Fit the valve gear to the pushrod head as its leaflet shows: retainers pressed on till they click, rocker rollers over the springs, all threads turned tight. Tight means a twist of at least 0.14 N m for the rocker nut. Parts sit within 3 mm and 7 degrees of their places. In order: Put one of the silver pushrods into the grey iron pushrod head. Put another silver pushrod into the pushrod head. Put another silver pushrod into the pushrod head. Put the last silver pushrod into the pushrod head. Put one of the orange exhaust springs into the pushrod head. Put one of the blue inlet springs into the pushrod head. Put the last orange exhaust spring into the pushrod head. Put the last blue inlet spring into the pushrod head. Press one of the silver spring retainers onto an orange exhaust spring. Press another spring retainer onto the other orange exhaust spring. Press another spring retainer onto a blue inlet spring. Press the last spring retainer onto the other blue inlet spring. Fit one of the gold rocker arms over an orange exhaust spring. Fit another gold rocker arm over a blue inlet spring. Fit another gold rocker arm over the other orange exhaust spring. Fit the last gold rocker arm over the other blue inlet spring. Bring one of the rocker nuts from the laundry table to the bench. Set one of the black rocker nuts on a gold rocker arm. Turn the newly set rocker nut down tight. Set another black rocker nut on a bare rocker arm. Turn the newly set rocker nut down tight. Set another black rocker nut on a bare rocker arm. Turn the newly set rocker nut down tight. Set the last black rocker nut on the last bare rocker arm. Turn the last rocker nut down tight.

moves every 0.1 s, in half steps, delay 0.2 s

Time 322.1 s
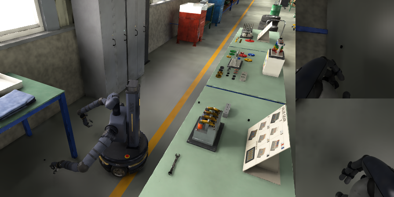C532 R329919776561560552485573433023t515527624i523566626m507566626r490540566l479539559e370836775 L269930602443578474541500409013t517473606i517433608m506457575r490460566l479461559e371857551

B555497452
B549498459
B541498467
B531499474
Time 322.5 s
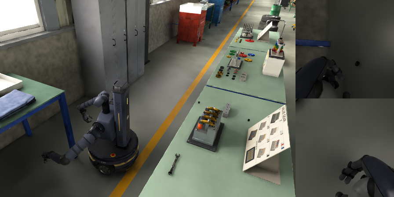C532 R323919797568560541474573436023t515527624i523566626m507566626r490540566l479539559e363836790 L236930635440578484526500404013t517473606i517433608m506457575r490460566l479461559e327857569

L500498498500500502500 B521499482
R496498498 L500498496 B511499492
hold
hold
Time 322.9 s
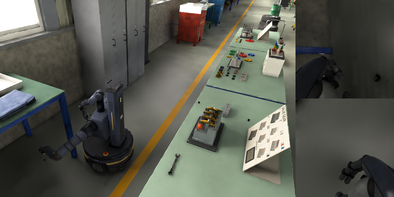C532 R320919806571560536470573438023t515527624i523566626m507566626r490540566l479539559e360836799 L222930651438578488520500402013t517473606i517433608m506457575r490460566l479461559e305857581

R502500500
hold
R500500500
hold
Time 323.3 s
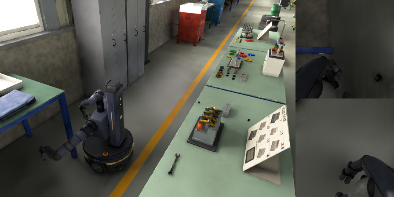C532 R320919806571560536470573438023t515527624i523566626m507566626r490540566l479539559e359836799 L222930650438578488520500402013t517473606i517433608m506457575r490460566l479461559e305857581

hold
L500514500500502500500 B500500500
L502530502
L502538504500504500500
L502542502500504500500
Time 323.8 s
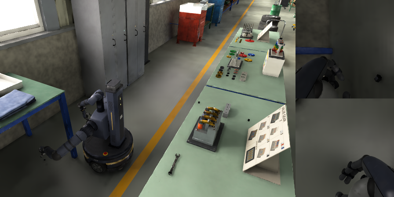C532 R320919806571560536470573438023t515527624i523566626m507566626r490540566l479539559e359836799 L222931651438578488519500402013t517473606i517433608m506457575r490460566l479461559e304857582

L502542500500504500500
L504542502500504500500
L502536502500504500500
L502532502
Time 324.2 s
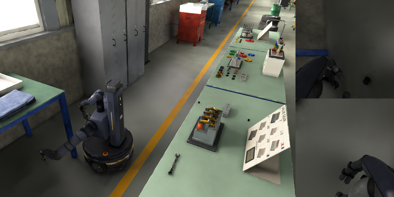C532 R320919806571560536470573438023t515527624i523566626m507566626r490540566l479539559e359836799 L223941651438578490516500401013t517473606i517433608m506457575r490460566l479461559e304860586

L500516502
L502506500
hold
hold
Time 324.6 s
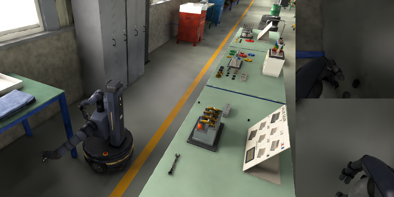C532 R320919806571560536470573438023t515527624i523566626m507566626r490540566l479539559e359836799 L223947652438578491514500401013t517473606i517433608m506457575r490460566l479461559e302862589

L500508500
L500516500
L500518500
L500516500500498500500
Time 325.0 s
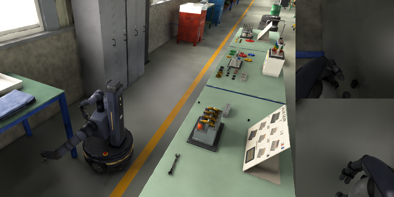C532 R320919806571560536470573438023t515527624i523566626m507566626r490540566l479539559e359836799 L223948652438578491514500401013t517473606i517433608m506457575r490460566l479461559e302862590

L500516500
L500514500
L498510500
L500508500
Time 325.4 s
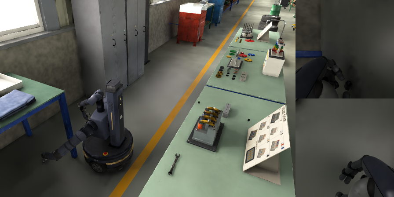C532 R320919806571560536470573438023t515527624i523566626m507566626r490540566l479539559e359836799 L223952652438578490515500401013t517473606i517433608m506457575r490460566l479461559e303864592

L500508500
L500506500
L500504500
hold
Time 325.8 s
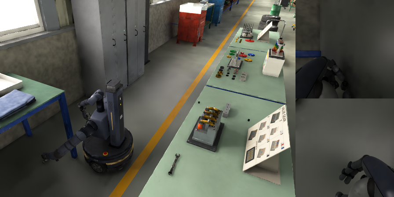C532 R320919806571560536470573438023t515527624i523566626m507566626r490540566l479539559e359836799 L223954652438578490515500401013t517473606i517433607m506457575r490460566l479461559e302865594

hold
Lt501495500i501504500
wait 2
Li500505500
hold
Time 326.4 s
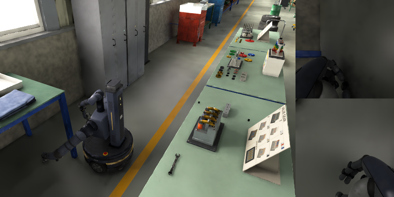C532 R320919806571560536470573438023t515527624i523566626m507566626r490540566l479539559e359836799 L223954652438578491515500401008t517469606i518434608m506457575r490460566l479461559e302865594

Lt500501500i500505500
Lt500504500i501505500
hold
Li501505500
Li501505500
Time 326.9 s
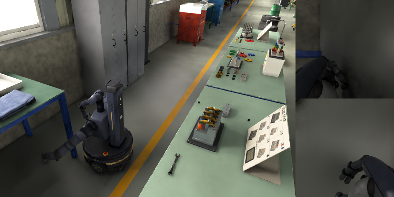C532 R320919806571560536470573438023t515527624i523566626m507566626r490540566l479539559e359836799 L223954652438578491515500401007t517469606i518438608m506457574r490460566l479461559e302865594

Li500506499
Li500506499
Li501506499
Li501505500
Li501505500
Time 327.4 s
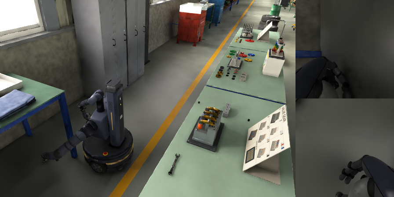C532 R320919806571560536470573438023t515527624i523566626m507566626r490540566l479539559e359836799 L223953652438578491515501401007t517472606i518442608m506457574r490460566l479461559e302865594

L503506494i501506499
Lt500497499i500503498m500500499r500500499
Lt501495499i501504497m500500497r500500497l500500498
Lt501494498i501505497
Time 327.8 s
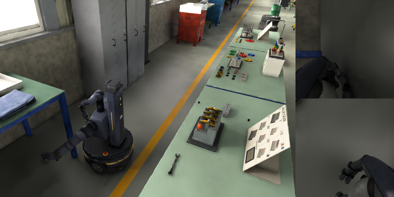C532 R320919806571560536470573438023t515527624i523566626m507566626r490540566l479539559e359836799 L223953652438578491515501401006t517472606i519445609m506457574r490460566l479461559e302865594

Lt501495498i501506497m500500497r500500497l501500497
L502504498m500500497r500500497
L502502498m500500497r500500497l501500498
L502500498m500500497r500500497l500500498
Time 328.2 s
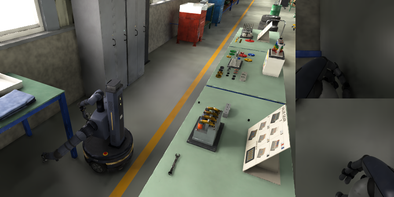C532 R320919806571560536470573438023t515527624i523566626m507566626r490540566l479539559e359836799 L223953652438578491515500401003t518469606i519444608m506457571r490460563l479460557e302865594

L502496498
L500492498m500500497r500500497l500500498
L498486500t499499498i501505498m500500497l500499498
L498476502t499500499i501503499r500499499
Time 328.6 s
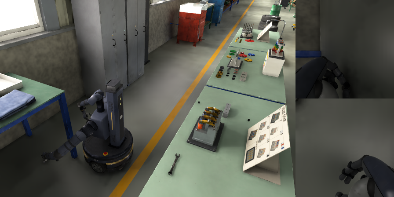C532 R320919806571560536470573438023t515527624i523566626m507566626r490540566l479539559e359836799 L223953651438578490515500401003t518468607i519444608m506457568r490460560l479460554e303864593

L498468500500500496500m500499500r499498500l500499500
L500462500501500492500i500504498l500500501
L498458500501500492500i500504498m500500502r500499501
L500460500501500490500
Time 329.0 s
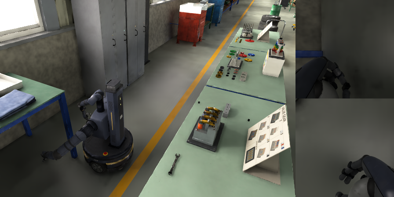C532 R320919806571560536470573438023t515527624i523566626m507566626r490540566l479539559e359836799 L223949652439579490515500401004t518469607i519444608m506456565r490459558l479459553e302861590

L500458500501500490500t500499498r500500501
L500456500503500492500l500500501
L500458500503500490500
L500460500501500490500
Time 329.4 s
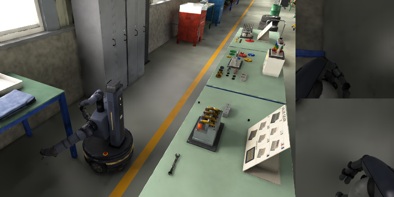C532 R320919806571560536470573438023t515527624i523566626m507566626r490540566l479539559e359836799 L223939652444582491515500401004t518470607i519445608m506456567r490458559l478460554e296849589

L498462502501500492500t500498499l501500500
L500474500501500494500
hold
hold
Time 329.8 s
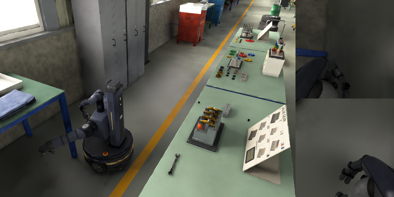C532 R320919806571560536470573438023t515527624i523566626m507566626r490540566l479539559e359836799 L223930652450586493515501401004t518470606i519445608m506456567r490459560l478460554e289831593

hold
hold
B498500502
B493500507
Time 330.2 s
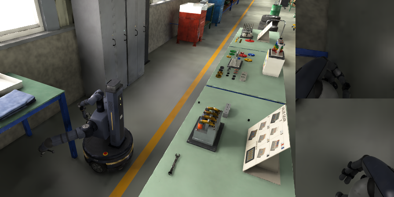C532 R320919806571560536470573438023t515527624i523566626m507566626r490540566l479539559e359836799 L223929652450587493515500401004t518470607i519445608m506456567r490459560l479460554e289830593

B484500514
B476500522
L500496498 B468499529
R498500500 B461499536
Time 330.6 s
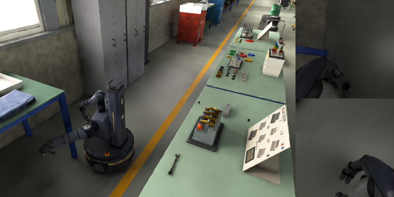C532 R320919802570560538472573437023t515527624i523566626m507566626r490540566l479539559e360836797 L228929645451587491518500402004t518470607i519445608m506456567r490459560l479460554e294830590

R498498498 L500498496 B454498540
B449498546
B443497551
B439497555
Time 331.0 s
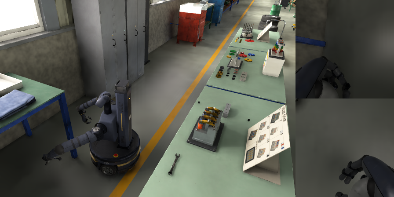C532 R323919786565560546479573435023t515527624i523566626m507566626r490540566l479539559e362836787 L250929619452587485530500405004t518470607i519445608m506456567r490459560l479460554e320830574

L500500498500498500500 B436497558
R498500500 L500500500 B433496560
B431496562
B431496562
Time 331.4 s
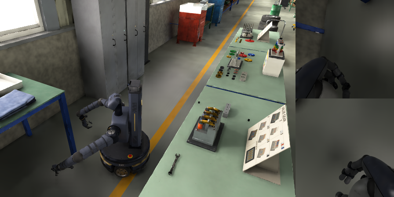C532 R332919761554560558493573432023t515527624i523566626m507566626r490540566l479539559e372836767 L294929582456587476549500413004t518470607i519445608m506456567r490459560l479460554e377831550

B432496561
B434496560
B436496557
B440497554
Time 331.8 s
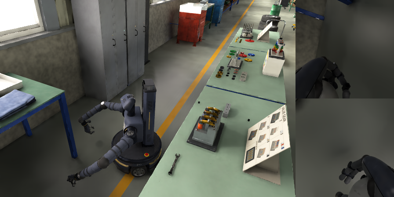C532 R344919741544560567504573432023t515527624i523566626m507566626r490540566l479539559e380836755 L337929558461587469563500422004t518470607i519445608m506456567r490459560l479460554e418831541

B444497549
B450497545
R502500500 B456498540
B462498533
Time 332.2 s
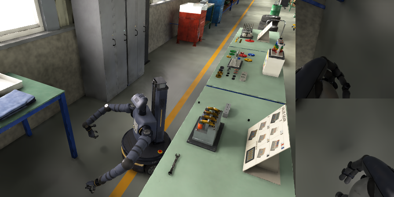C532 R358919723532560573516573433023t515527624i523566626m507566626r490540566l479539559e392836744 L382929542467587463575500434004t518470607i519445608m506456567r490459560l479460554e466831539

L500500502 B469499527
R500500500 B477499520
L498500502 B486499512
R500500502 L498500502 B494499506
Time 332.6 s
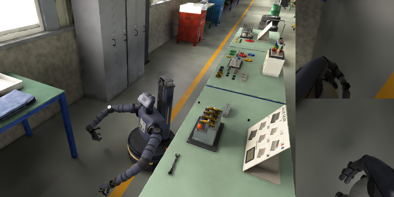C532 R369919714524560576522573435023t515527624i523566626m507566626r490540566l479539559e401836738 L410929537470587460581500442004t518470607i519445608m506456567r490459560l479460554e497831542

hold
hold
R500500500
hold
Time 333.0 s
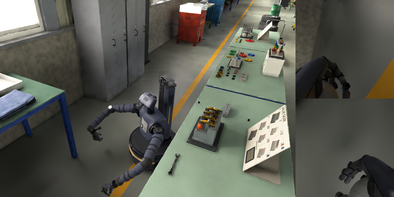C532 R371919714524560576523573435023t515527624i523566626m507566626r490540566l479539559e403836737 L414929537471587459582500443004t518470607i519445608m506456567r490459560l479460554e503831543

hold
hold
hold
hold
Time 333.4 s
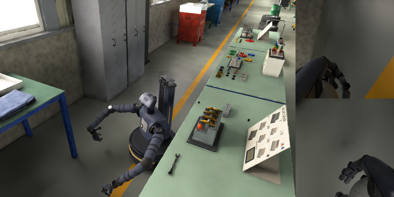C532 R370919714523560576523573435023t515527624i523566626m507566626r490540566l479539559e403836737 L414929536471587459582500443004t518470607i519445608m506456567r490459560l479460554e504831543

hold
B500500500
R500494500 L500494500
R500488500e500488500 L500488500e500488500
R500482500e500480498 L500482500e500482500
R500476500e500476498 L500476500e498476502
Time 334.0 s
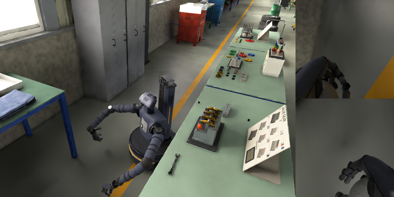C532 R370919713523560576523573435023t515527624i523566626m507566626r490540566l479539559e403836737 L414929536471587459582500443004t518470607i519445608m506456567r490459560l479460554e504831543

R500470500e500470500 L500472500e500470500
R500464500e500464500 L500464500e500464500
R500460500e500460502 L500458500e500458500
R500452500e500458504 L500452500e502454498
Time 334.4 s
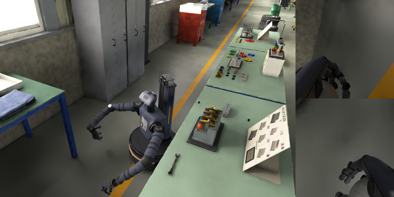C532 R370912713523560576523573435023t515527624i523566626m507566626r490540566l479539559e403828737 L414922536471587459582500443004t518470607i519445608m506456567r490459560l479460554e504824543

R500452500e500458504 L502454500e504456498
R500456500e500458502 L500456500e502458498
R500464500e500464500 L498462500e498464500
R500470500e500470500 L500468502e498468500
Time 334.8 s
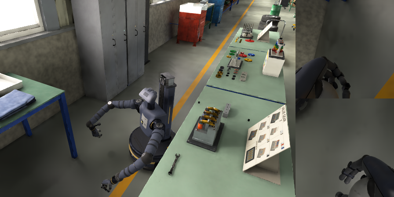C532 R370903713523560576523573435023t515527624i523566626m507566626r490540566l479539559e403821737 L414913536471587459582500443004t518470607i519445608m506456567r490459560l479460554e504816543

R500470502e500470500 L500468500e500468500
R500470500e500470500 L500470500e500470502
R500468500e500468498 L500470500e498470502
R502460500e500460500 L500460500e500462500
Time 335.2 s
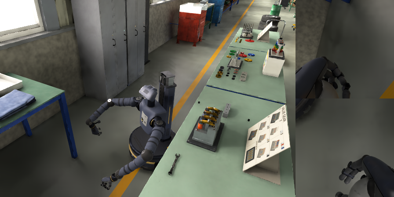C532 R370896713523560576523573435023t515527624i523566626m507566626r490540566l479539559e403814737 L414906536471587459582500443004t518470607i519445608m506456567r490459560l479460554e504808543

R500458500e500458500 L500458500e500460500
R500458500e500460500 L500460500e500460500
R500462500e500462500 L500462500e498460500
R500462500e500462500 L500462500e500462500
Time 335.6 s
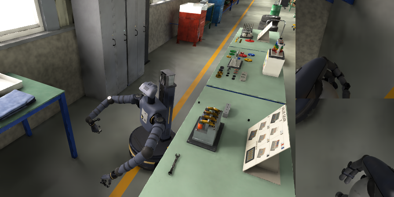C532 R370887713523560576523573435023t515527624i523566626m507566626r490540566l479539559e403805737 L414897536471587459582500443004t518470607i519445608m506456567r490459560l479460554e504800543

R500462500e500462500 L500462500e500462500
R500462500e500462500 L500462500e500462500
R500462500e500462500 L500462500e500462500
R500462500e500462500 L500462500e500462500
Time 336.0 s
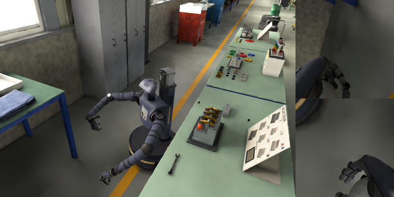C532 R370879713523560576523573435023t515527624i523566626m507566626r490540566l479539559e403797738 L414889536471587459582500443004t518470607i519445608m506456567r490459560l479460554e504792543

R500462500e500462500 L500460500e500462500
R500466500e500464498 L500464500e500464500
R500464500e500464500 L500464500e500464500
R500466500e500466500 L500466500e500466500
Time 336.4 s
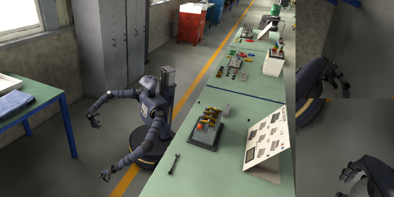C532 R370870713523560576523573435023t515527624i523566626m507566626r490540566l479539559e403788737 L414880536471587459582500443004t518470607i519445608m506456567r490459560l479460554e504783543

R500468500e500468500 L500468500e500468500
R500466500e500468500 L500466500e500466500
R500466500e500466500 L500466500e500466500
R500468500e500468500 L500468500e500468500
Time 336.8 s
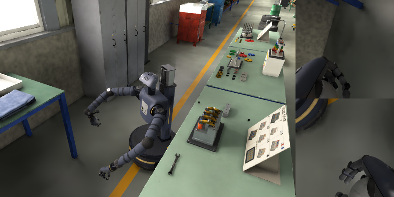C532 R370863713523560576523573435023t515527624i523566626m507566626r490540566l479539559e403781737 L414873536471587459582500443004t518470607i519445608m506456567r490459560l479460554e504776543

R500470500e500470500 L500470500e500470500
R500470500e502470500 L500470500e500470500
R500468500e502468500 L500466500e500466500
R502464500e500466500 L500464500e500464500
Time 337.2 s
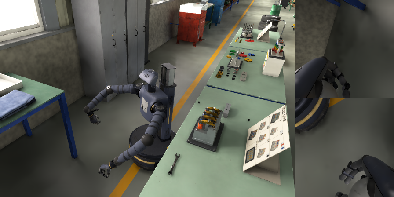C532 R370856713523560576523573435023t515527624i523566626m507566626r490540566l479539559e403773737 L414866536471587459582500443004t518470607i519445608m506456567r490459560l479460554e504768543

R500464500e500464500 L500464502e500464500
R500462500e500462500 L500462500e500462500
R500462500e500464500 L500464500e500464500
R500462500e500462500 L500462500e500462500
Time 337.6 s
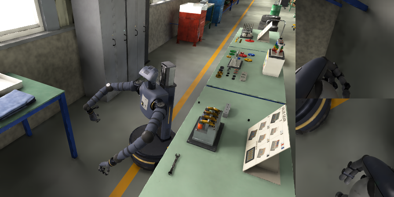C532 R370848713523560576523573435023t515527624i523566626m507566626r490540566l479539559e403766737 L414858536471587459582500443004t518470607i519445608m506456567r490459560l479460554e504761543

R500466500e500464500 L500464500e500464500
R500468500e500468500 L500468500e500468500
R500466500e500468500 L500468500e500468500
R500466500e500466500 L500466500e500466500
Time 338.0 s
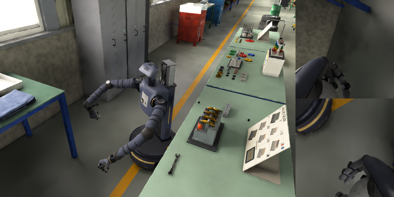C532 R370840713523560576523573435023t515527624i523566626m507566626r490540566l479539559e403758737 L414850536471587459582500443004t518470607i519445608m506456567r490459560l479460554e504753543

R500468500e500468500 L500468500e500468500
R500470500e500470500 L500470500e500470500
R500470500e500472500 L500470500e500470500
R502470500e500470500 L500468500e500470500
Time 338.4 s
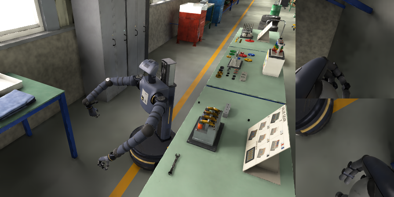C532 R370833713523560576523573435023t515527624i523566626m507566626r490540566l479539559e403750737 L414843536471587459582500443004t518470607i519445608m506456567r490459560l479460554e504745543

R502470502e500468500 L502468500e500468500
R500466500e500466498 L502468500e500466500
R500468500e500466496 L500468500e498468502
R500474500e501468494 L500474500e496470503
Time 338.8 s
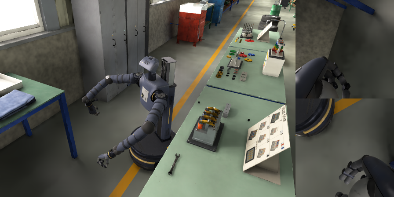C532 R371826713523560576523573435023t515527624i523566626m507566626r490540566l479539559e403744737 L414836536471587459582500443004t518470607i519445608m506456567r490459560l479460554e504738543

R500480500e500476496 L500480500e498478500
R500486500e500486500 L500488500e500488500
L500492500
hold
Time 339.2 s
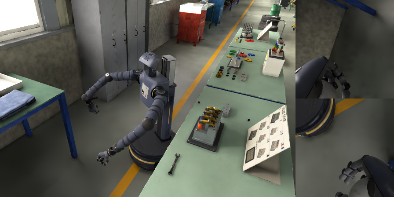C532 R371820714523560576523573435023t515527624i523566626m507566626r490540566l479539559e403737737 L414830536471587459582500443004t518470607i519445608m506456567r490459560l479460554e504732543

hold
hold
hold
R500494500 L500494500
R500486500e500486500 L500486500e500486500
